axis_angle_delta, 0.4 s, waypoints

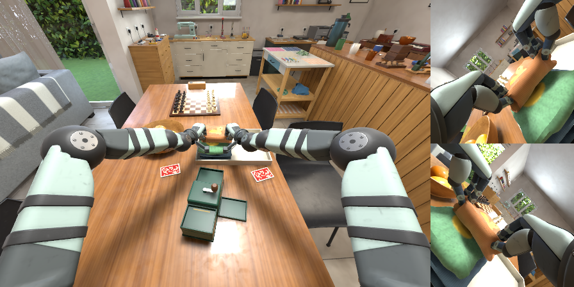R 707 -56 874, 47 19 -86, 82 25 51, 2, tips 13 27 104, 18 42 105, 4 43 107, -11 40 103. L 710 53 872, 47 -18 -86, -83 23 -50, 2, tips 14 -29 104, 18 -44 106, 3 -43 107, -11 -38 102. Base. Head 0 42. Camera 139 0 1340, 74 0 -67, 0 -100 0

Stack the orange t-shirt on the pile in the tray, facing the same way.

right position: -2.2 0.0 -1.7; rotation: -0.33 0.94 0.08 5.4; gripper: 0.0; thumb: 0.5 3.6 -2.0; index: -0.4 -2.4 -1.3; middle: 0.0 -1.4 -0.8; ring: 0.0 -0.2 -0.1
left position: -2.2 0.0 -1.7; rotation: 0.25 0.97 -0.07 5.3; gripper: 0.0; thumb: 0.4 -3.5 -2.0; index: -0.3 2.5 -1.4; middle: 0.1 1.6 -1.0; ring: 0.0 0.0 0.1
base: 0.0 0.0 0.0
head: 0.0 0.1
